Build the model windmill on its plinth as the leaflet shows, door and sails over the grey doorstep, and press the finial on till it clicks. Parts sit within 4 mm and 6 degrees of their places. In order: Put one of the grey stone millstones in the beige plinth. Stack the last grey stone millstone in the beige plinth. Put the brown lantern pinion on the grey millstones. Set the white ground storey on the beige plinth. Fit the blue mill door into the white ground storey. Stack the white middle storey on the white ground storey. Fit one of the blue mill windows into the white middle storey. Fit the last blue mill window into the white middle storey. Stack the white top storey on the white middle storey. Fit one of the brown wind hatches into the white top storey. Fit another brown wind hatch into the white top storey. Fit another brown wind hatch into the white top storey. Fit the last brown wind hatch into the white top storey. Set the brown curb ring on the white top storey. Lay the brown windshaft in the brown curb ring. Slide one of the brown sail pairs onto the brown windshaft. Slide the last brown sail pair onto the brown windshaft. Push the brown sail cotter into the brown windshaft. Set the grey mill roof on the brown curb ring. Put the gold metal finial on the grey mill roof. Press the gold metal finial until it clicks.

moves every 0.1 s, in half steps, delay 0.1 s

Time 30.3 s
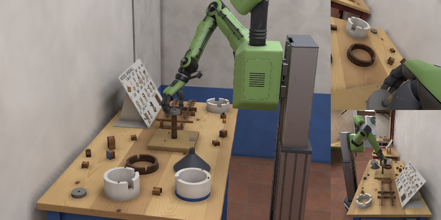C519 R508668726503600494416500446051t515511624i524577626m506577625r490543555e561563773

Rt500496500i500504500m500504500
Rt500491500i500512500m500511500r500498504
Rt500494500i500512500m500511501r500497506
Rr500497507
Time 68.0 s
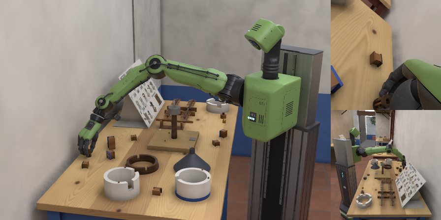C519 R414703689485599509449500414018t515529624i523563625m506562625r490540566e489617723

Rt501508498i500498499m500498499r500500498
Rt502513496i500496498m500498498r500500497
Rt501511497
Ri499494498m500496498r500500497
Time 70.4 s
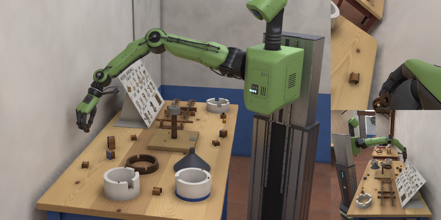C519 R413673689486599508449500414015t515531624i523563626m506560624r490543556e490587723

R502458501e500456500
R502468499e500460500
R502482499e500476500
hold
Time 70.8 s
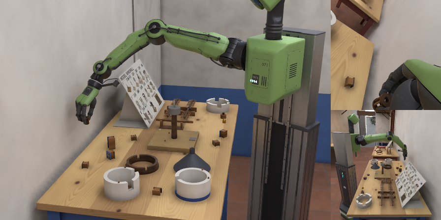C519 R414664689485599509449500414015t515531624i523563626m506560624r490543556e490577723

hold
R502490486498496499500
R507476469497492497500t500510498m500497500
R513460454493490494500
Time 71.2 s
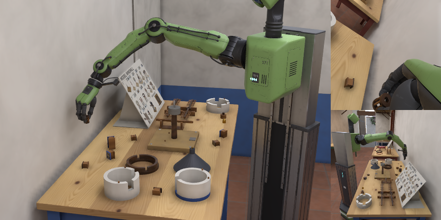C519 R414663688485599508450500414015t515531624i523563626m506560624r490543556e490576723

R518450443491488493500
R521446439491484493500
R525442440493482494500
R529440441494482492500
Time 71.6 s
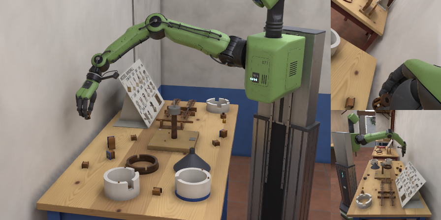C519 R418653677489599502458497409015t514532624i523563626m506560626r490543556e490571720

R530440444494484492500
R530444452493486494500
R530450460495486495500
R524460471497488495500
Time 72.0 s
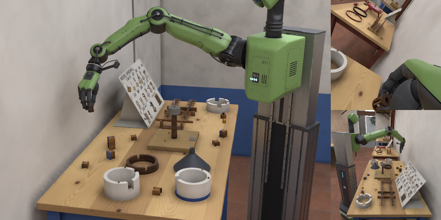C519 R424641665494600497469495405015t514532624i523563626m506560626r490543556e491564717

R515472481499492496500
R509486490
R503494497498500499500
hold
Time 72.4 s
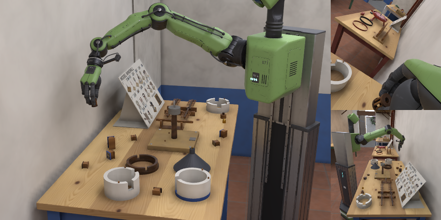C519 R428635660498600496475495403015t514532624i523563626m506560626r490543556e492560715

hold
hold
Rt502509497m500496498 B496500500
B488500502
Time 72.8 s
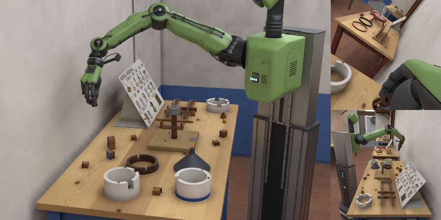C519 R428635660498600495475494403015t514532624i523563626m506560626r490543556e492560716

B478500503
B469500505
B461500506
B454500508
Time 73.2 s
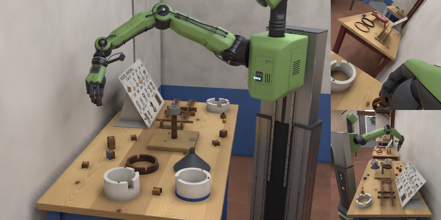C519 R434635665498600495476494403015t515531624i523563625m507560625r490543556e498560721

B448500509
B442500510
B437499511
B433499512
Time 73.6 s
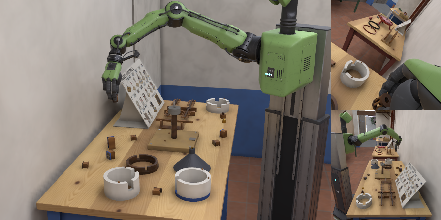C519 R449635676498600495478494403015t515531624i523563625m507560625r490543556e512560734

B431499511
B429499511
B429499512
R500500500 B430499511
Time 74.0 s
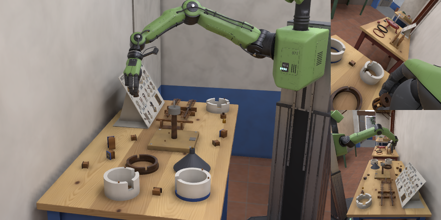C519 R469635692498600494482494402015t515531624i523563625m507560625r490543556e530560752

B433499510
B436500510
B441500510
B446500510
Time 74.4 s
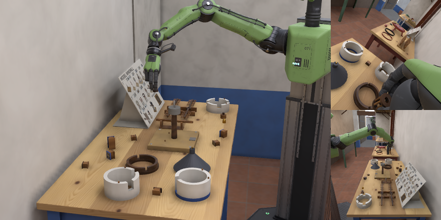C519 R489634710498600494485494401015t515531624i523563625m507560625r490543556e547560771

B453500509
B460500507
B468500506
B476500505
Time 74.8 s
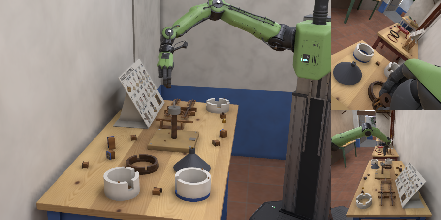C519 R502634722498600494487494401015t515531624i523563625m507560625r490543556e559560785

B485500503
hold
hold
hold
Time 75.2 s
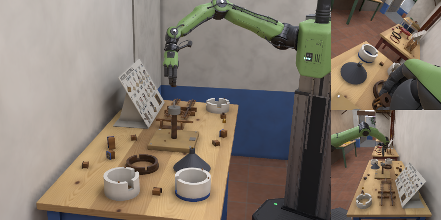C519 R507634726498600494488494401015t515531624i523563625m507560625r490543556e563560789

R501518498502502501500 B500500500
R504534502503502503500
R507552503504502506500
R506560502503504508500
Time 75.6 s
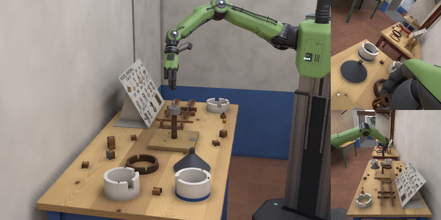C519 R507638726497600496488495401015t515531624i523563625m507560625r490543556e563561789

R506552502504504506500
R505534504503502503500
R504516502
hold
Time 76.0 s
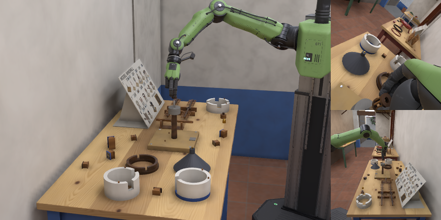C519 R508649726493600498485497401015t515531624i523563625m507560625r490543556e561564789

hold
R500500500500500500500
hold
R501504498500500504500
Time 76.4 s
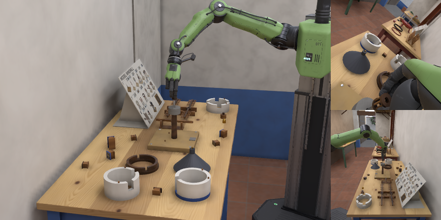C519 R508650727493600498485497401015t515531624i523563625m507560625r490543556e561564789

R500508496499500506500
R499506497499500506500
hold
R500502500500502500500
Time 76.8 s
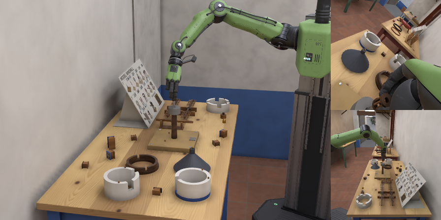C519 R508651726489599498485497401015t515531624i523563625m507560625r490543556e561564789

R503506499
R503506499500504500500
R500506500
R500506500500504500500t500509497i499492497m499498499
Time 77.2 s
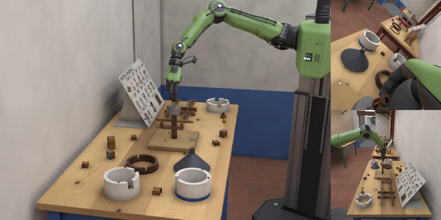C519 R508652726489599498483496401015t515531624i523563625m507560625r490543556e561565789

R500506500
R500504500500502500500
hold
hold
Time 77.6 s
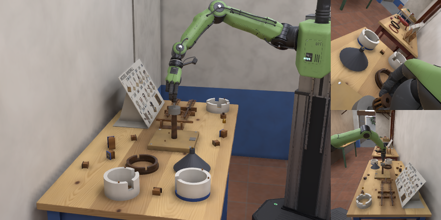C519 R508653726489599499481497402015t514531624i524562625m506560625r490543556e561565789

hold
R500504500
R501518498e501516498
R501532498e501532498
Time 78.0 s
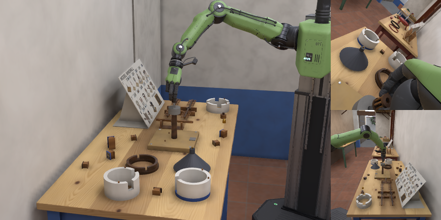C519 R508653726489599499481497402015t514531624i524562625m506560625r490543556e561565789

R498534499e501536498
R498524499e501524498
hold
hold
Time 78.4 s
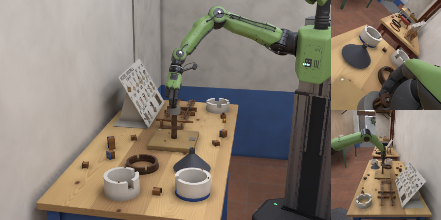C519 R508660726489599499482497402015t514531624i524562625m506560625r490543556e561572789

Rt503510498i499494498
hold
hold
Rt501506499i499496499
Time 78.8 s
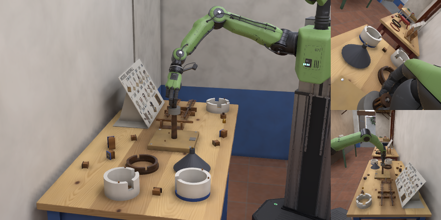C519 R508660726489599499481497402015t514531624i524562625m506560625r490543556e561572789

Rt500501500i500499500m500499500
Rt500499500i500501500m500501500
Rt500498500i500502500m500503500
Rt500496500i500503500m500504500
Rt500494500i500505500m500507500r500500501
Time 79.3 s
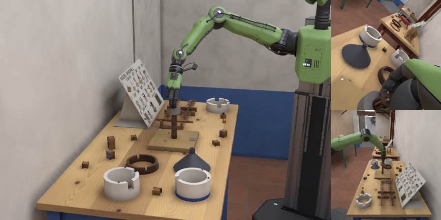C519 R508660726489599499481497402019t514529624i524564625m506562625r490543556e561572789

Rt500492500i500508500m500511500r500499505
Rt501494500r500497506
Rr500498507
Rm501502500r500499505
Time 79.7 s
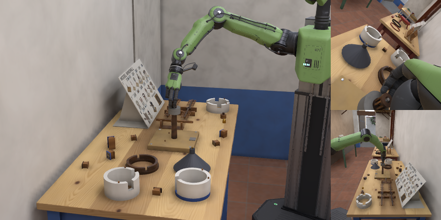C519 R508660726489599499481497402036t515521624i524572625m506572625r490541561e561572789

Rt500499500i500501500r500500504
hold
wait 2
R500498500
R500494500
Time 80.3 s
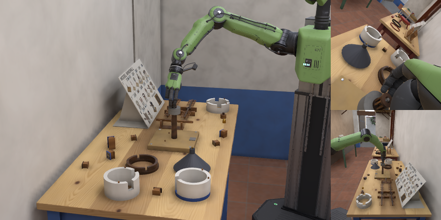C519 R508660726489599499481497402038t515520624i524573625m507573625r490540566e561572789

R498486499498498499500
R496474498497498497500
R496466498495496496500
R497466497497496497500
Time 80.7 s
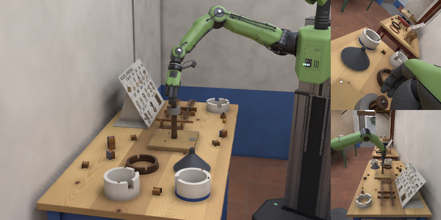C519 R507656726491599497483495402038t515520624i524573625m507573625r490540566e561571790

R499472497498498495500
R498484499
hold
hold
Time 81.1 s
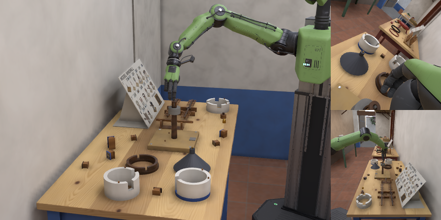C519 R507651725493600495484494401038t515520624i524573625m507573625r490540566e562570790

R498482499498498499500t500502500
R497464497497496497500t501506499i500498500m500498500r500500499
R495446496498496495500t500501500m500499500r500500501
R497442497498496495500t500503500m500498500r500501500
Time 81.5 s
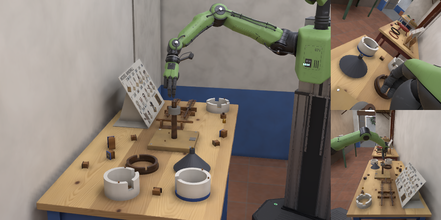C519 R507646725495600494486493401034t515523624i524573625m507572625r490540565e562569790

R498448499497496497500t500498500m500500501r500500501
R500464500497496497500
R500482500t500498500
hold
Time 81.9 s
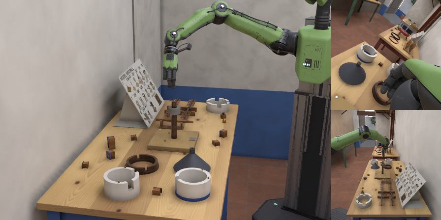C519 R506637725498600492488492401034t515522624i524572625m507572626r490540566e564566790

R500500500
Rm500500499
hold
B504500502
B512500506
B521500511
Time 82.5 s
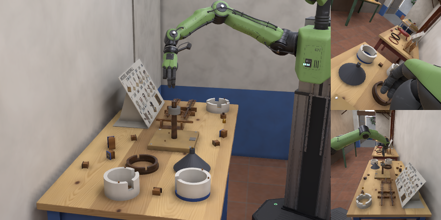C519 R506636724498600492488492401035t515522624i524572625m507572625r490540566e563566789

B530500516
B538501520
R500502496 B546501524
B552501526
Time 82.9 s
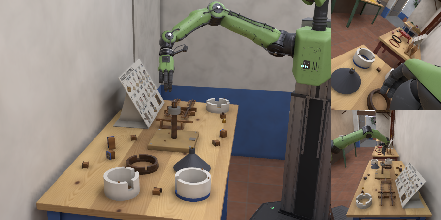C519 R501636707498600492493491401035t515522624i524571625m507572625r490540566e556566774

B558502529
B562502533
B566502533
R502500497 B569502534
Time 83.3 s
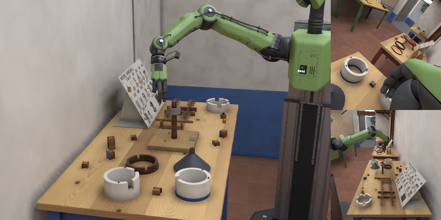C519 R494636670499600492502492400035t515522624i524571625m507572625r490540566e542566742

B571502536
B571502536
B570502535
B568502535
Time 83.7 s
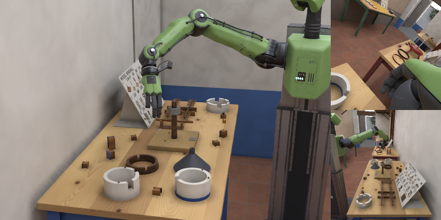C519 R489637625500600492512492401035t515522624i524571625m507572625r490540566e530566702

B564502533
B560502531
B555502528
B549502524
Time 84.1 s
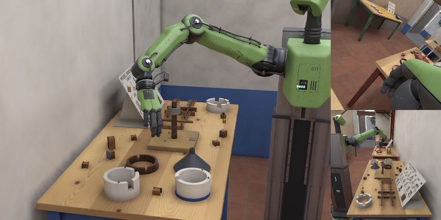C519 R490637582501600492522492403035t515522624i524571625m507572625r490540566e522566663

R500498503 B542501520
B534501516
B526501513
B517501508
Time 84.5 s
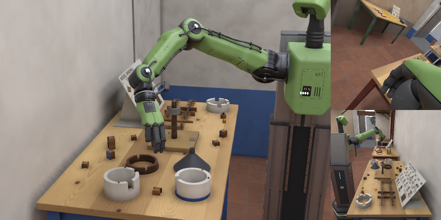C519 R492637554501600492528492404035t515522624i524571625m507572625r490540566e519566637

B509501503
hold
hold
R500498503
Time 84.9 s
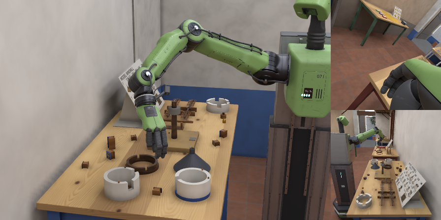C519 R493637547502600492530492405035t515522624i524571625m507572625r490540566e519566630

hold
hold
hold
hold
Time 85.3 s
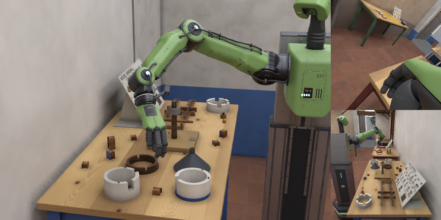C519 R493636548502600492530492405035t515522624i524571625m507572625r490540566e519566631

R501512518500496494500 B500500500
R501526537499492490500
R502542555499488484500
R506552568498486480500
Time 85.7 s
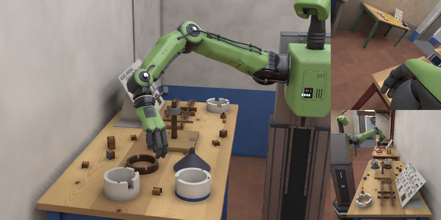C519 R493639551506600492532490406035t515522624i524571625m507572625r490540566e517568633

R509560575498486477500
R514560577497484476500
R517560577498486477500
R518560579498486477500
